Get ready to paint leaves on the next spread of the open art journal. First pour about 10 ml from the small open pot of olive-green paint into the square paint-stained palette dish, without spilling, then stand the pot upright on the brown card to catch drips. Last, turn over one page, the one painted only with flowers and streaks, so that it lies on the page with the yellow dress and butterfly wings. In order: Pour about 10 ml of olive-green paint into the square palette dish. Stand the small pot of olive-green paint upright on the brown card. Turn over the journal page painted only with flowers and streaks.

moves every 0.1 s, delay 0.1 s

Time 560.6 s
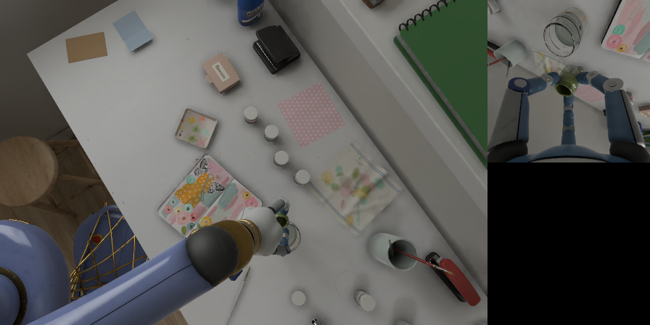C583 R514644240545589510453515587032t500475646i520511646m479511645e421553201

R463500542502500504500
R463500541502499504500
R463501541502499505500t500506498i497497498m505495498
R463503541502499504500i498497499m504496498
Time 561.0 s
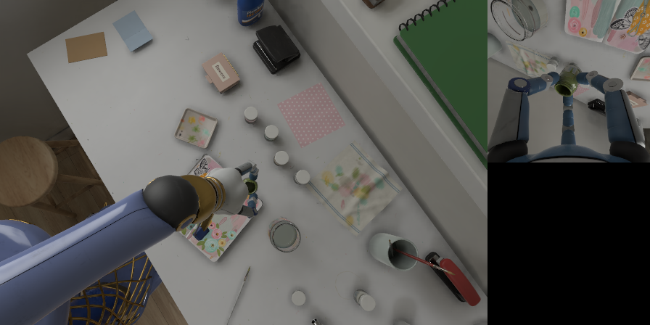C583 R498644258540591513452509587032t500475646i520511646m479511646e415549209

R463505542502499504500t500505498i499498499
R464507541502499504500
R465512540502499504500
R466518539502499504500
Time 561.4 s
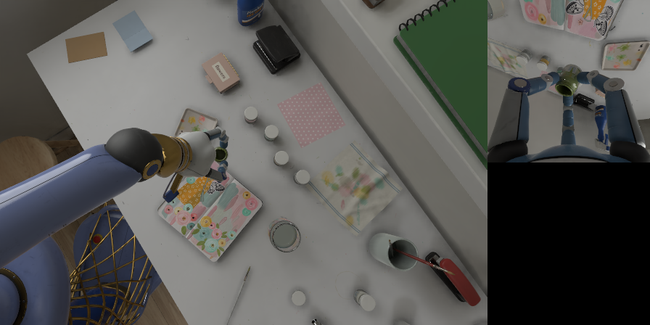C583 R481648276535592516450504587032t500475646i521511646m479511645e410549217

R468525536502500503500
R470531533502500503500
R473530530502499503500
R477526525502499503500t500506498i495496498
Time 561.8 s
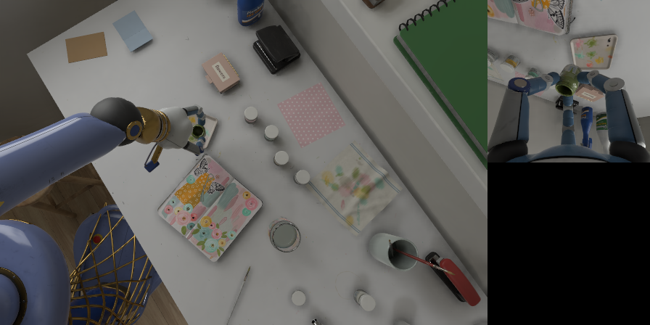C583 R468660291530594518450499587032t500475646i521511646m479511645e409554228

R482520519i494495497m505496498
R488514513501500501500t500507497i493494496m507495497
R495506506t500506498i495496498m505496498
R499501501t500505498i498498499m503497499
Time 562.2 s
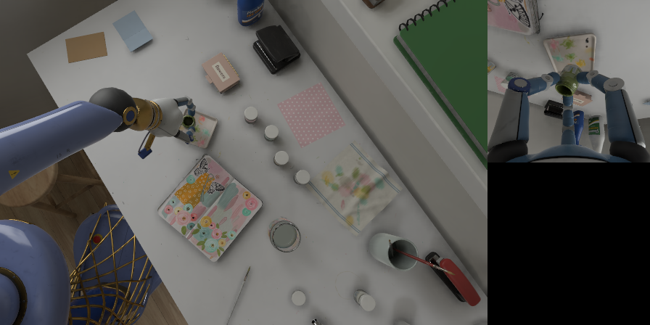C583 R463667297529594520450497586031t500475645i520511645m479510645e409557233

hold
Ri497497499
R500500500
R500501501501504503500
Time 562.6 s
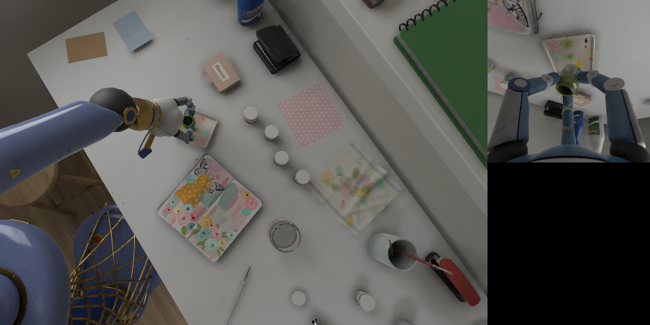C583 R463667297528594520450497586032t500475645i521511646m479511646e409557233

R499502502503508507500
R500503503505512510500
R500503503505514512500i496497498m505497498
R500504503505516513500
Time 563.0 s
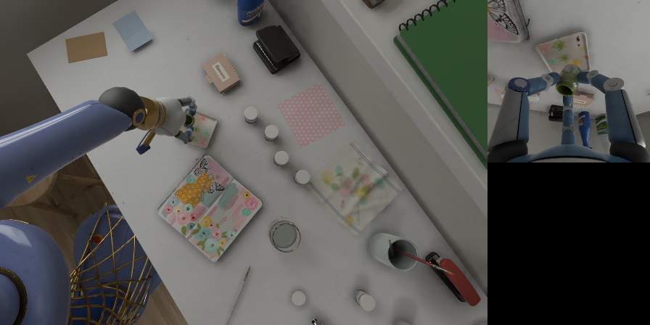C583 R462668299519596521466486593032t500475645i521511646m479511646e414560231

R500504503506516514500t500505498i495496497
R499504503506516514500t500506498i494495497m506495497
R500503502505516514500i493495497m507495497
R501504502505516514500
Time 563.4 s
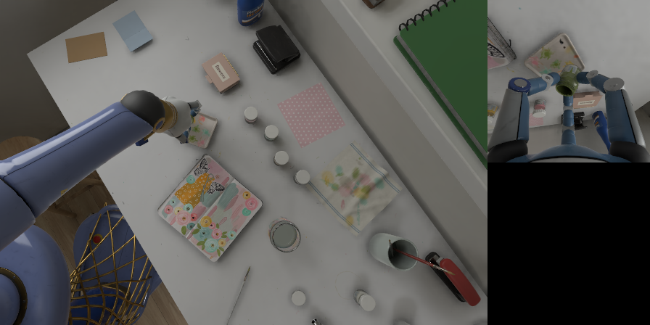C583 R461670300504597526494475597031t500475645i521510645m479511645e420565228

R501503503506516514500
R501503502506516514500
R501502501505516514500
R502502501505516514500
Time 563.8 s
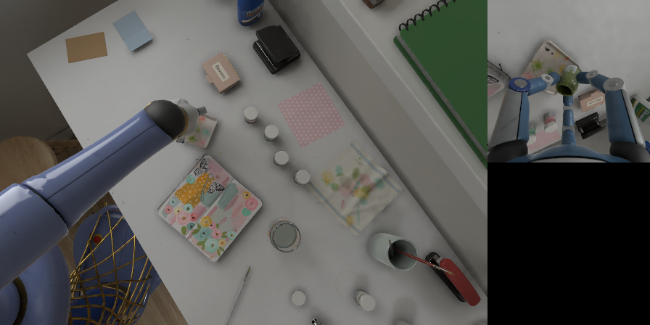C583 R461672301491594534524469592031t500475645i520510645m479510645e425570225

R502503501505516514500
R502503500505516514500
R503503500506515514500
R503503499510512513500e518517476
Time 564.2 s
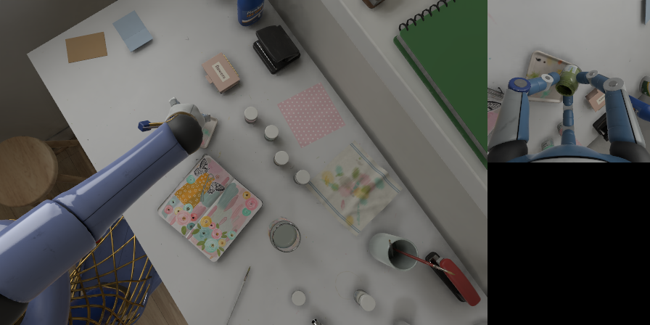C583 R462673302481588544551471581031t500475645i520510645m479510645e430575221

R502505498514508513500
R502505497518504512500
R502506496520501510500
R503506495521500510500
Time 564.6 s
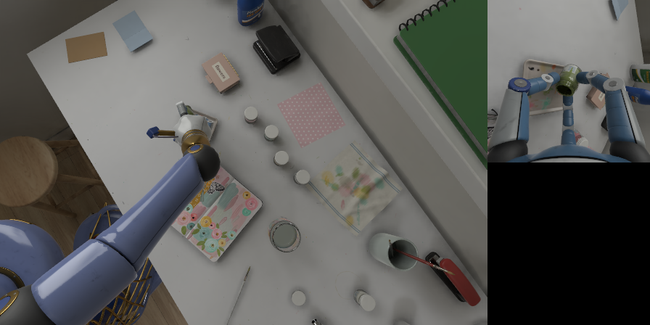C583 R463675301471571564563464569031t500475645i520510645m479510645e440586206

R503505496521500510500
R502503496520499510500
R502501496519500509500
R502500496515500507500
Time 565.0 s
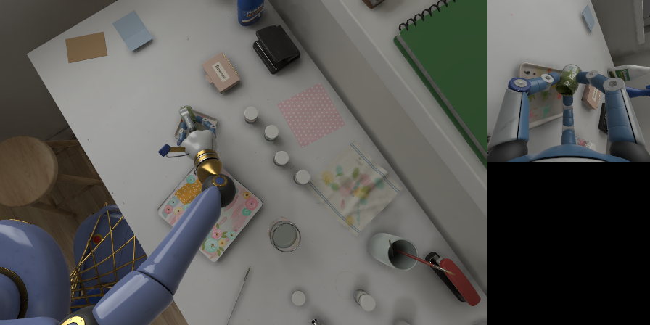C583 R463676300462544581569456557031t500475645i520510645m479510645e445605194

R501500497511500505500
Rt500505498i497499499m504498499
hold
hold
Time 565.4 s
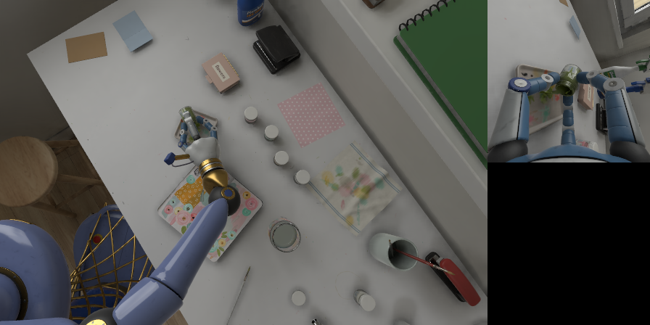C583 R464676299460535585571454553032t500476645i521511646m479511646e445611192

hold
hold
hold
hold
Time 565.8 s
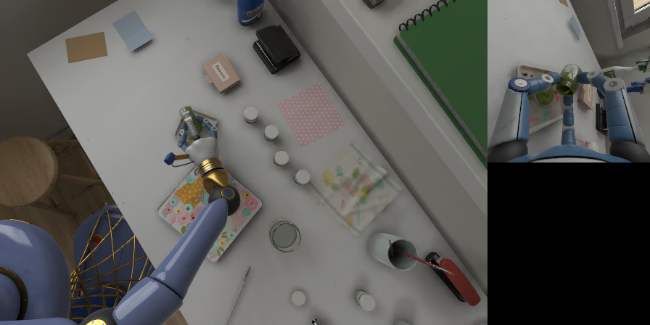C583 R464676299460535585571453553032t500476645i521511646m479511646e445611192

hold
hold
hold
hold
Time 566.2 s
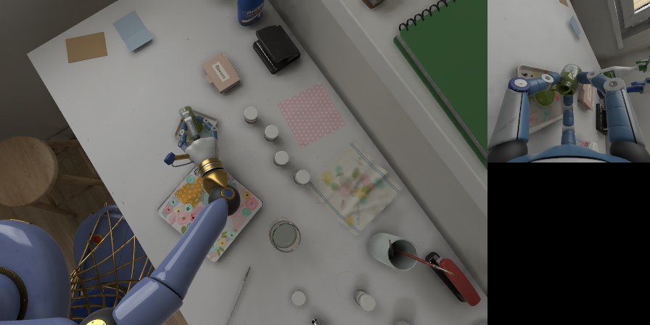C583 R464676299460535585571453553032t500476645i521511646m479511646e445611192

hold
hold
hold
hold
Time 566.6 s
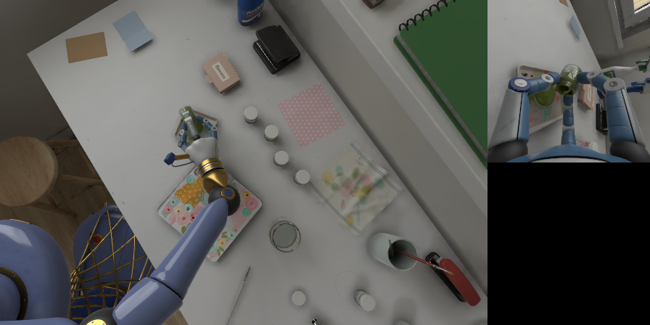C583 R464676299460535585571453553032t500476645i521511646m479511646e445611192

hold
hold
hold
hold
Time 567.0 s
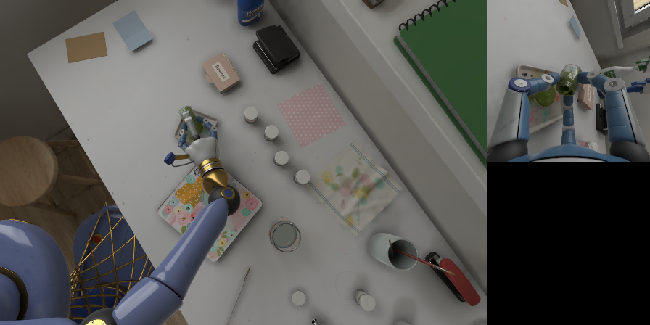C583 R464676299460535585571453553032t500476645i521511646m479511646e445611192

hold
hold
hold
hold
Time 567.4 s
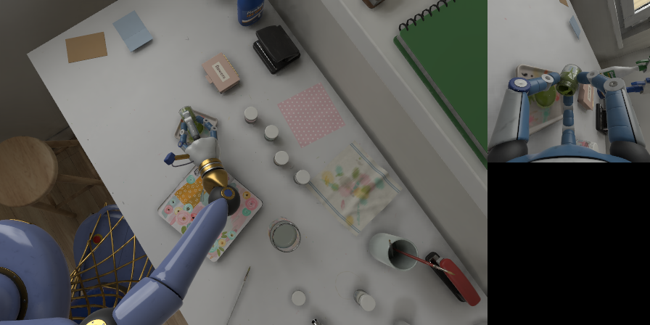C583 R464676299460535585571453553032t500476645i521511646m479511646e445611192

Rt500504499m505498498
hold
hold
hold
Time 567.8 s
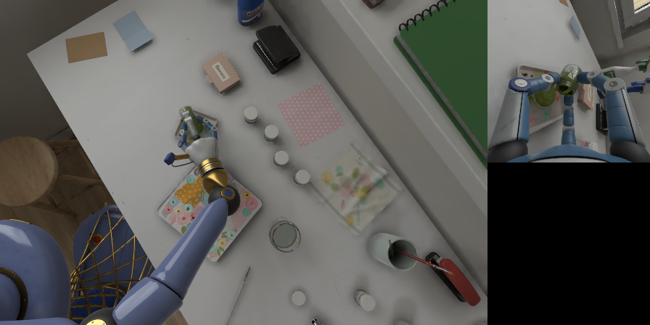C583 R464676299460535585571453553032t500476645i521511646m479512646e445611192

hold
hold
hold
hold
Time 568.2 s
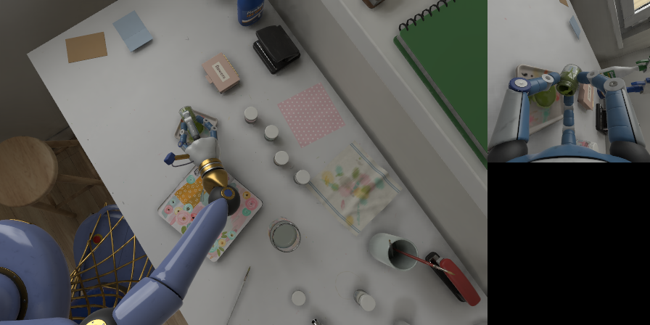C583 R464676299460535585571453553032t500476645i521511646m479512646e445611192

R500500501496500498500
R499500502490500495500
R497499504484500492500m505496498
R496498505480500490500
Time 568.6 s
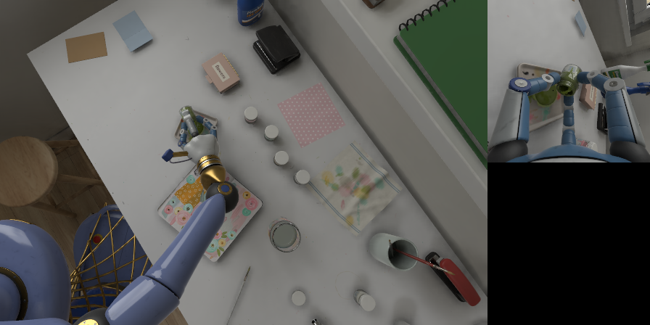C583 R463676300463548579568456559032t500476645i521511646m479512646e445602196

R497495505477499488500t500505498i494497498m506496497
R497493504476499488500t500506498i493496497m507495497
R497491504476498486500i492496497
R497490503479494485500
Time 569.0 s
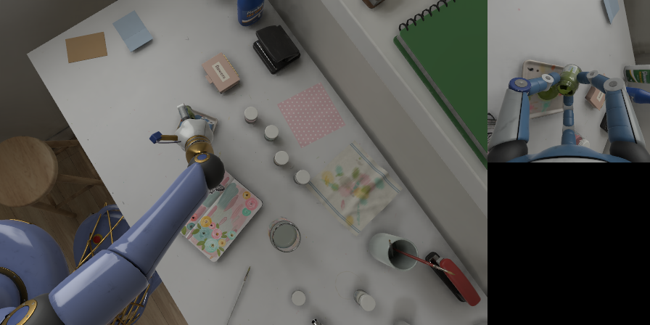C583 R462674301474578557560466573031t500476645i521511646m479511645e437581211

R498489502488487484500i493496497
R497489500497480485500
R491490503501477486500
R485491508502476486500
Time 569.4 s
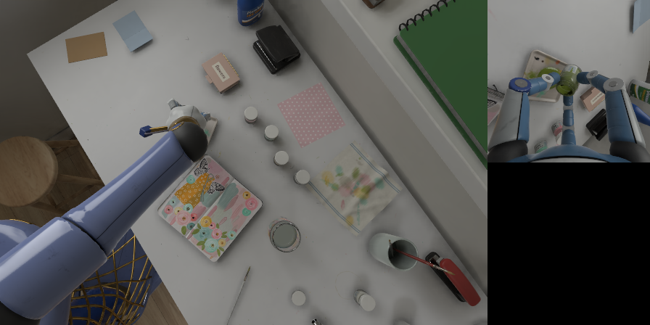C583 R461670302481587545530462587031t500476646i520511646m479511645e431574217

R475493516503476486500
R469494522504477486500
R465495524504476486500
R464496524504476486500
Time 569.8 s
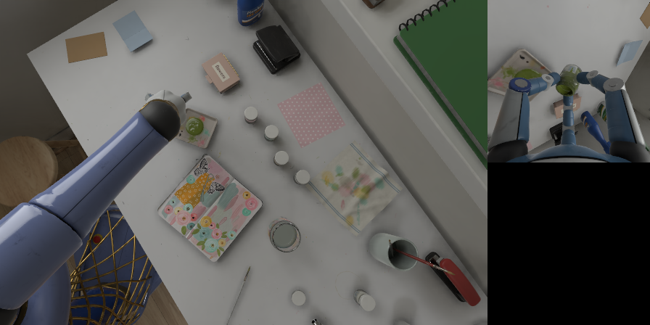C583 R448667310484589543488455589031t500476646i520511646m479511645e427569221

R464497525504477486500
R465498525503477486500
R465499525503477487500
R464500525503477487500
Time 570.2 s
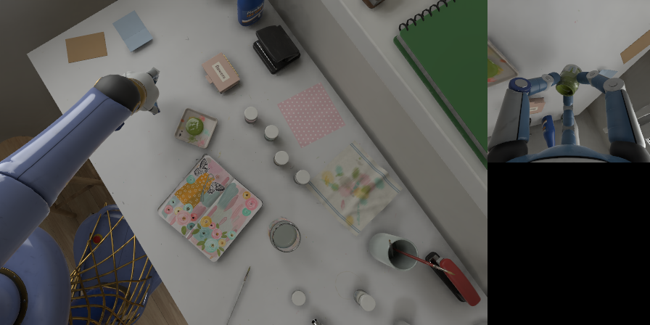C583 R433667321487590542449457575031t500476646i520511646m479511645e421567229

R465499524503477486500
R465499524503476486500
R465499525502476486500
R465500525502477486500m508497497
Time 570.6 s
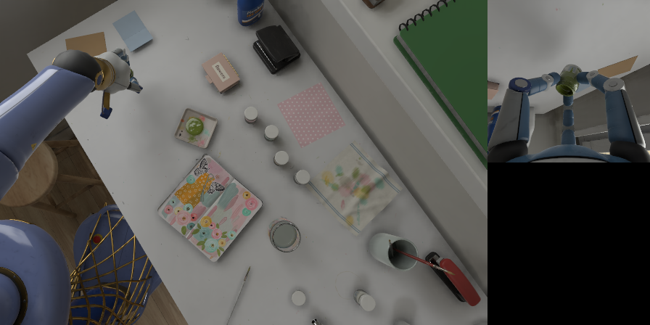C583 R417667332491590542418469548031t500476646i520511646m479511645e413566238

R465500524502477486500
R465500524502476486500
R465500525501476486500
R465501525501477486500
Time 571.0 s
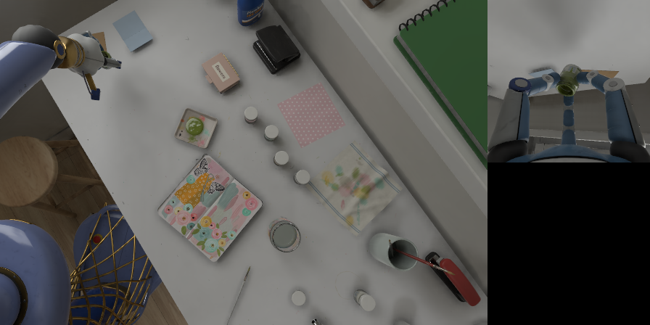C583 R402667343495591541402488515031t500476645i521511646m480511645e404568247

R465501524501477487500
R466502524501477487500
R468503522501478487500
R472503520501481489500
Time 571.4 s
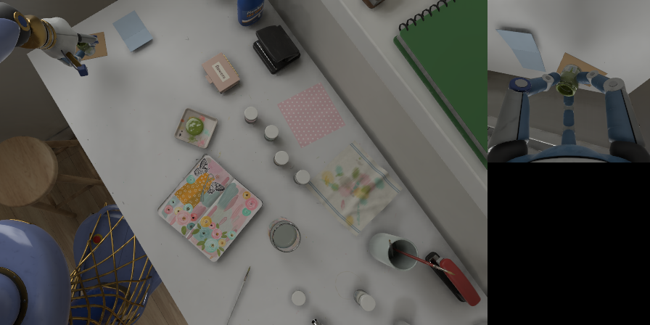C583 R387668353499591541402508479031t500476645i521511646m480511645e395572256

R479502514500486492500
R486501510500490494500
R492500505
Ri493497497m507495497
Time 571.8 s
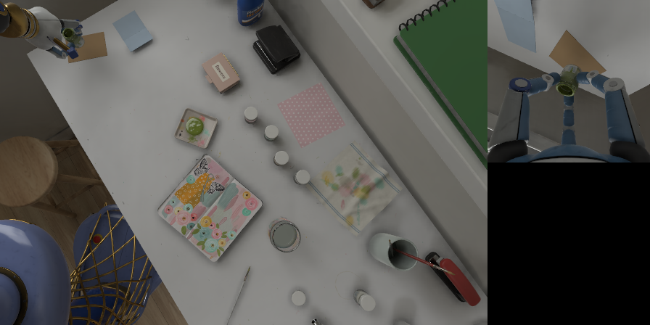C583 R380668358501591541408517464031t500476645i521511646m480512645e390575260

R500499500501500500500
hold
Rt500503499i497499499m504497499
hold
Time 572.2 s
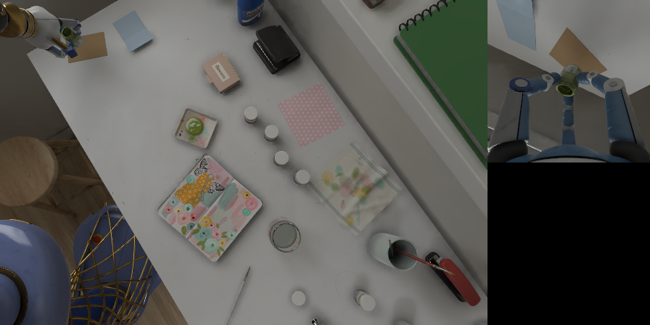C583 R380668358501591542408517464031t500476646i521511646m479511646e390575260

Ri497498499m504497498
Rm505497498
hold
hold
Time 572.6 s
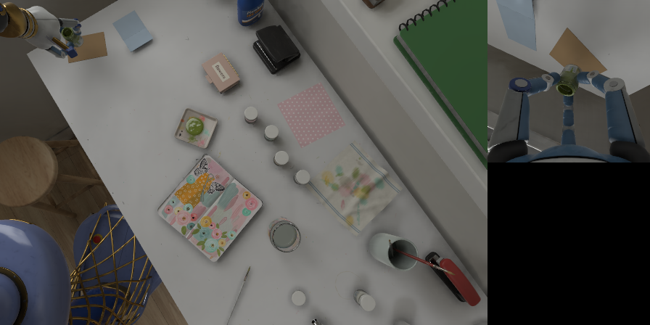C583 R380668358501591542408517464031t500476646i521511646m479511646e390575260

hold
R500506501499500501500
R500512503498500501500
R500516505498500501500
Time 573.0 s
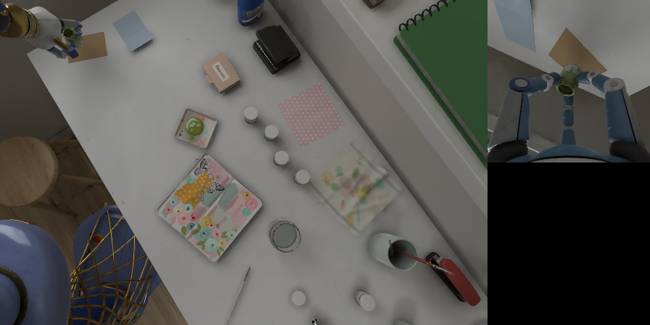C583 R380671359500592540408516464031t500476646i521511646m480511646e390578261

R499517505
R499515505499500501500
R500511504i496498498
R500506502
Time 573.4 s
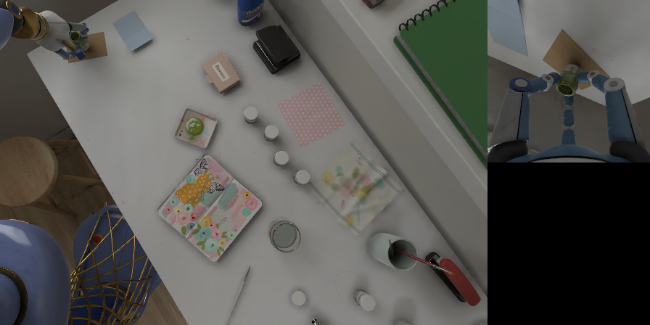C583 R379677361499592538408514464031t500476646i521511646m480511646e390584264

R500502500500500500500m504498498
hold
hold
hold
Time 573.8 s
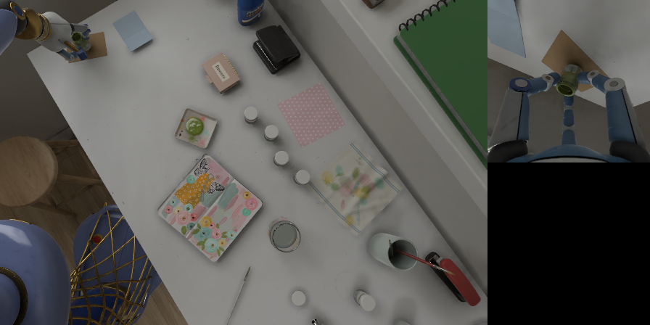C583 R379678361499592538408514464032t500476646i521511646m480511645e390585264

R500501500
R500503500
R500504500
R500504500
